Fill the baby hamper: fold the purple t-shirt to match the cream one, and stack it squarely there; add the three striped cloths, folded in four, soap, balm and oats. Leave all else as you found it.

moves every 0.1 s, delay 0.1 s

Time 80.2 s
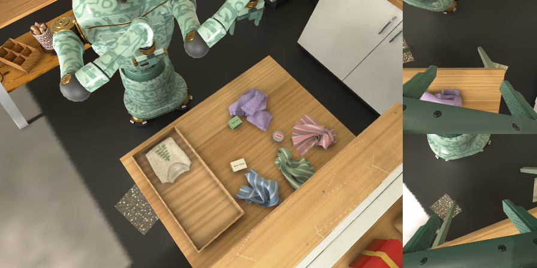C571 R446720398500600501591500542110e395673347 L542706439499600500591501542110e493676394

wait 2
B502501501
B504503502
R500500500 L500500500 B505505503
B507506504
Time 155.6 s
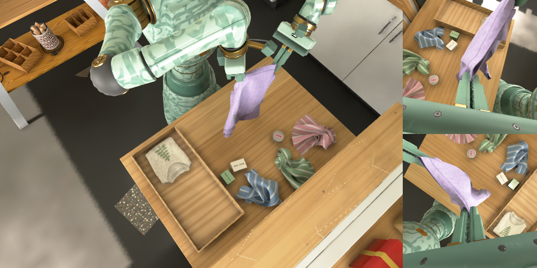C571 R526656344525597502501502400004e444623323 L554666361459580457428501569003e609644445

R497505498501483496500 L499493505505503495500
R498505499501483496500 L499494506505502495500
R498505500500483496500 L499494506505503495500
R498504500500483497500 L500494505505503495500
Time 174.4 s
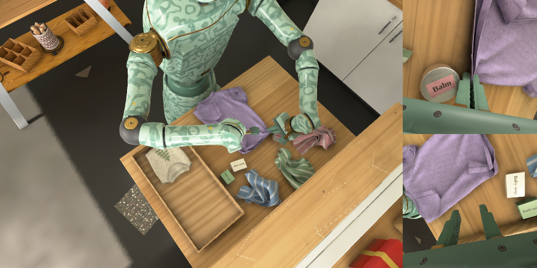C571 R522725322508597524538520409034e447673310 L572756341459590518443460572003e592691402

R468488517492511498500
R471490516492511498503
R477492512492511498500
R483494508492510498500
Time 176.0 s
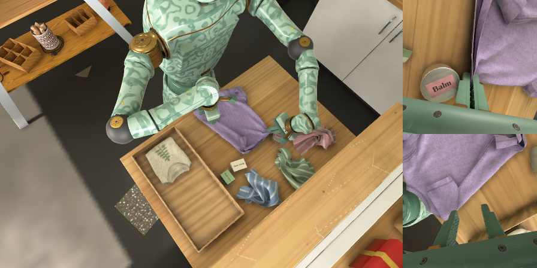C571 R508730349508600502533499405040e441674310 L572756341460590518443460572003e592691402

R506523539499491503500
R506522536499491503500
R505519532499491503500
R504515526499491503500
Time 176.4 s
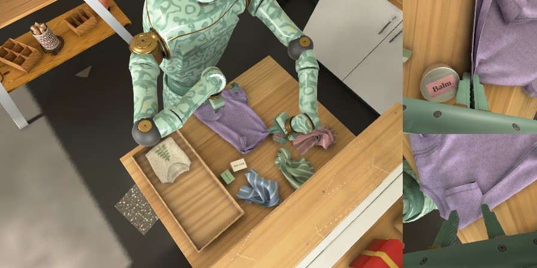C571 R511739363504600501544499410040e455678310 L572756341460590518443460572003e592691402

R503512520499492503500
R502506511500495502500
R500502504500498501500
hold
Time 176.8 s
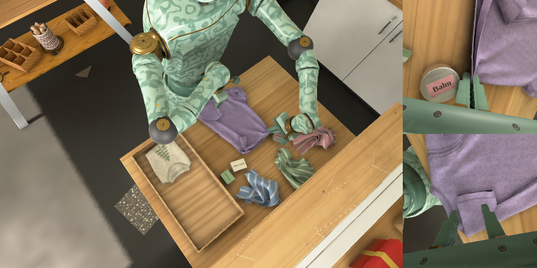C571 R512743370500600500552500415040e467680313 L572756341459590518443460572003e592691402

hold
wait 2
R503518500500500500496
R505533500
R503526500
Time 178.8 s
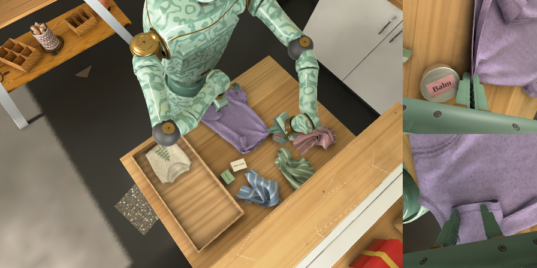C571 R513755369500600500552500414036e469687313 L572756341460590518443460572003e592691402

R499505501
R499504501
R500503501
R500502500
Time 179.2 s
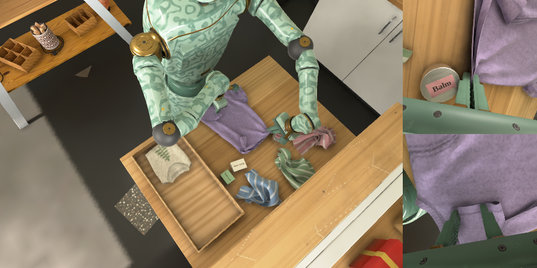C571 R513757370500600500552500414036e469689313 L572756341460590518443460572003e592691402

hold
R500500500 L500500500
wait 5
R500500500500500500494
hold
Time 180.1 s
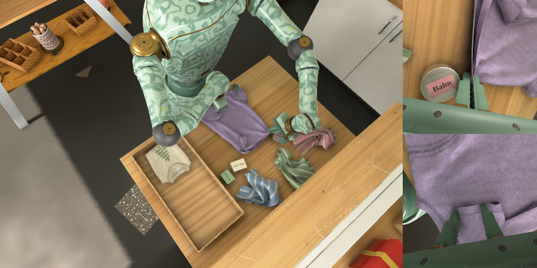C571 R513757370500600500552500414036e469689313 L572756341459590518443460572003e592691402

hold
hold
R499501501500500500494
hold
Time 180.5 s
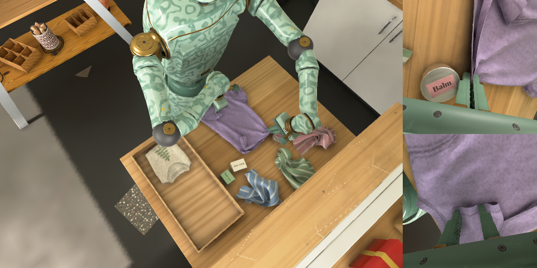C571 R513757369500600500552500414024e468689313 L572756341459590518443460572003e592691402

hold
R500500500
R500500500500500500494
hold
R500501501500500500494
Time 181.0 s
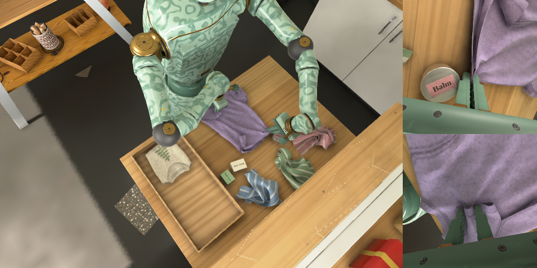C571 R513757370500600500552500414018e468689313 L572756341459590518443460572003e592691402

hold
R499500500500500500496
hold
R500501500500500500497
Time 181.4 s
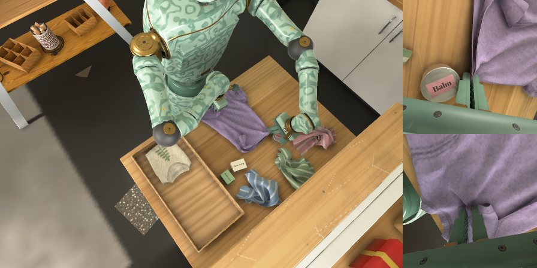C571 R513757370500600500552500414009e468689313 L572756341459590518443460572003e592691402

hold
hold
hold
R500500501
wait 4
R500501500
hold
hold
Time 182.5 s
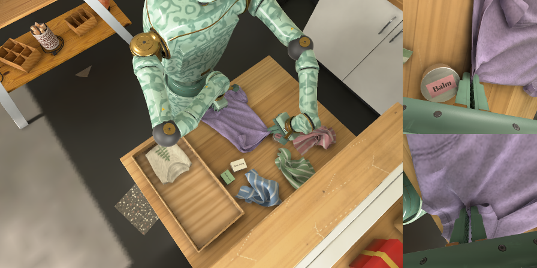C571 R513757370500600500552500414006e469689313 L572756341459590518443460572003e592691402

R500500500
hold
hold
hold
hold
hold
R499501500
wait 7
R500500501
hold
R500501500
hold
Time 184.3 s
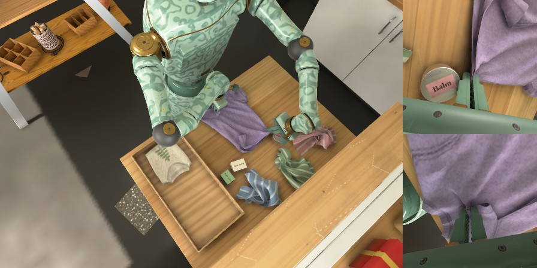C571 R513757370500600500552500414006e469689313 L572756341459590518443460572003e592691402

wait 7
R500500500
hold
hold
hold
R499501501
hold
hold
hold
R500500500
hold
R500501500
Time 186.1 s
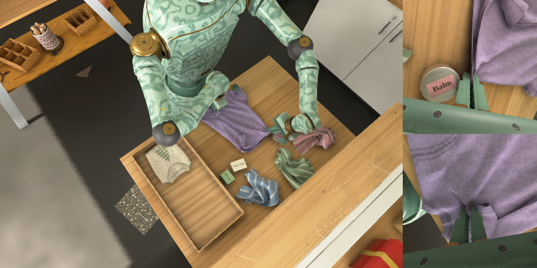C571 R513757370500600500552500414006e468689313 L572756341459590518443460572003e592691402

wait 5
R499500500
hold
hold
R500500501500500500505
hold
R500501500500500500503
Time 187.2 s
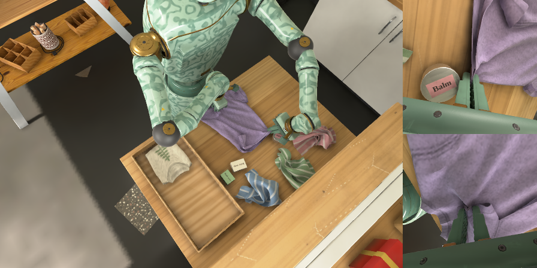C571 R513757370500600500552500414011e468689313 L572756341459590518443460572003e592691402

hold
R500500500500500500508
hold
R500501500500500500507
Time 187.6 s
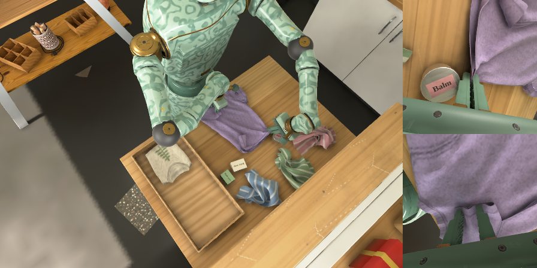C571 R513757370500600500552500414022e468689313 L572756341459590518443460572003e592691402

hold
R499500500500500500508
hold
hold
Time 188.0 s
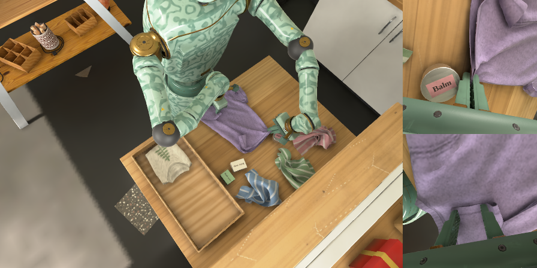C571 R513757370500600500552500414037e468689313 L572756341459590518443460572003e592691402

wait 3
R501496500
R501492499
R502490499499500500500
R503488497499500500497
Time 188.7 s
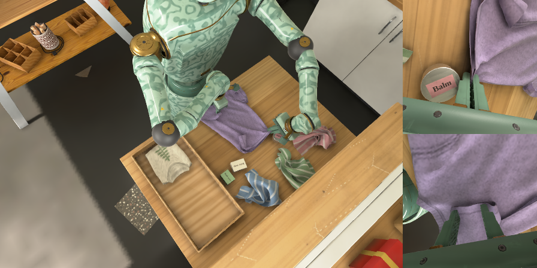C571 R513755369500600500552500414037e468688313 L572756341459590518443460572003e592691402

R506488492
R508490487
R509492484
R509494485
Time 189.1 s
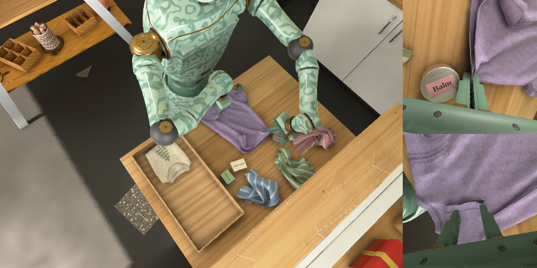C571 R516751365500600500552500414034e468684313 L572756341459590518443460572003e592691402

R506496491
R502498497
hold
R500500500
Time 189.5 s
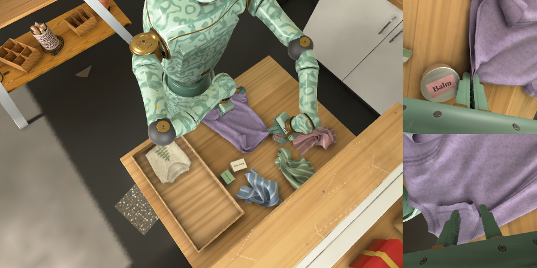C571 R518750362500600500552500414034e466682312 L572756341459590518443460572003e592691402

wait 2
R499504500
R499508500
R499510501
R499511501
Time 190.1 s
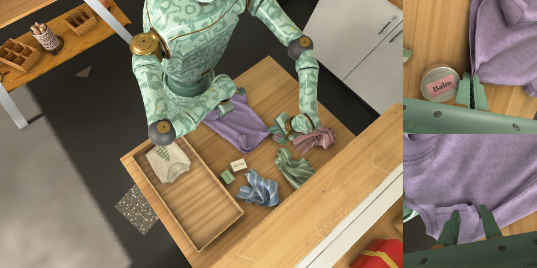C571 R518752361500600500552500414034e466683312 L572756341459590518443460572003e592691402

R499511500
R499508500
R499504501
hold
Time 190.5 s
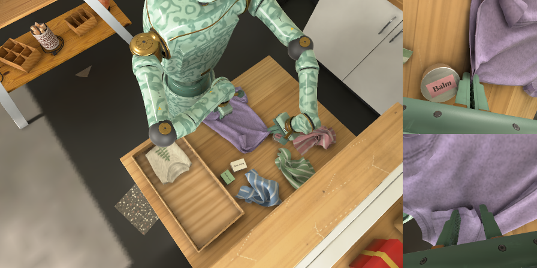C571 R517756362500600500552500414034e466686313 L572756341459590518443460572003e592691402

hold
hold
R500500500501500500493
hold
R500500500500500500500
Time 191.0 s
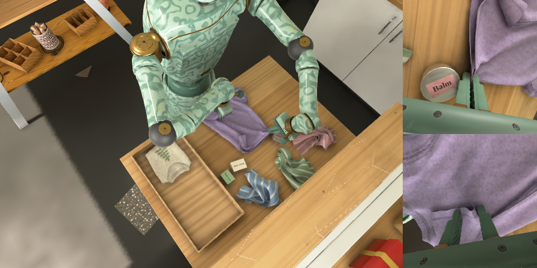C571 R517756362500600500552500414027e466687313 L572756341459590518443460572003e592691402

hold
R500499500500500500493
hold
hold
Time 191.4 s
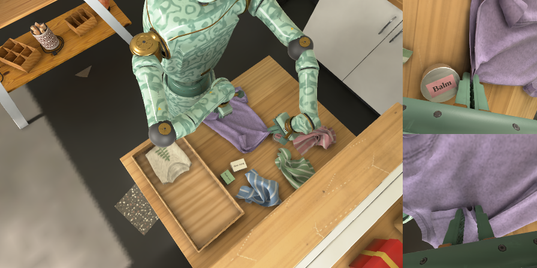C571 R518756361500600500552500414020e466687313 L572756341459590518443460572003e592691402

hold
R500500501500500500494
hold
R500499501500500500497
R499499500
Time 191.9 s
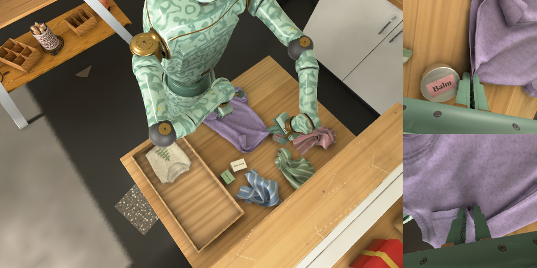C571 R518756362500600500552500414014e466687313 L572756341459590518443460572003e592691402

R499500500500500500497
R500500500
hold
hold
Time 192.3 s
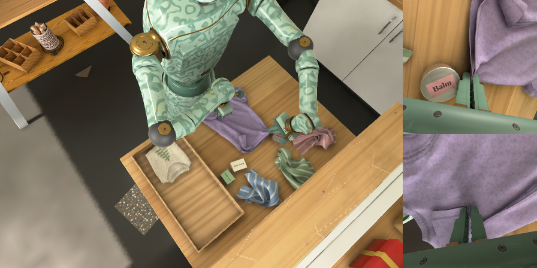C571 R518756362500600501552500414006e466687312 L572756341459590518443460572003e592691402

R499499501499500500495
hold
R500500500500500500500
hold
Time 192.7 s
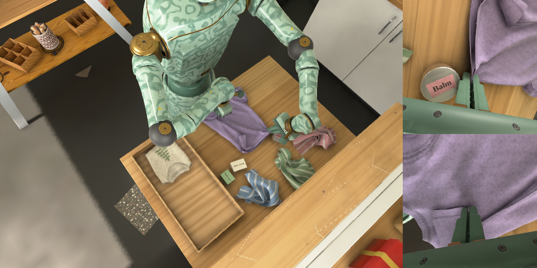C571 R517756362500600500552500414002e466686313 L572756341459590518443460572003e592691402

hold
hold
R500494500500501500500
R501489500500502500500
R501487500500502500500
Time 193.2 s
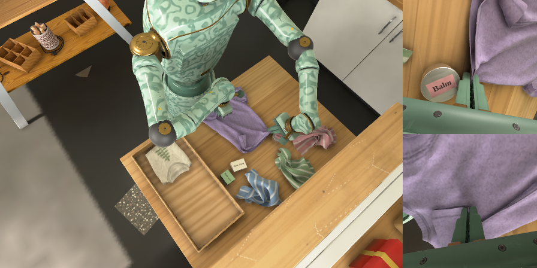C571 R518755361500600500551500414002e466686312 L572756341459590518443460572003e592691402

R502489500500503500500
R504493500500505500500
R507497502500507500500
R509498504500508500500
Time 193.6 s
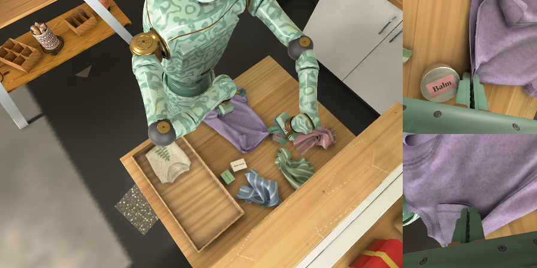C571 R519751361500600500547500412002e466684312 L572756341459590518443460572003e592691402

R511498505500509500500
R511499504500509500500
R511500504500508500500
R508503503500506500500
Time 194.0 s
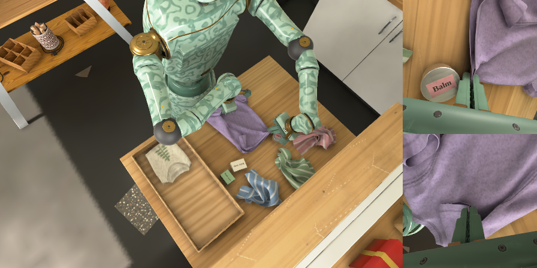C571 R523751363500600500535500406002e471685314 L572756341459590518443460572003e592691402

R505505503500505499500
R503507502500504499500
R503507501500503500500
R502504501500502500500
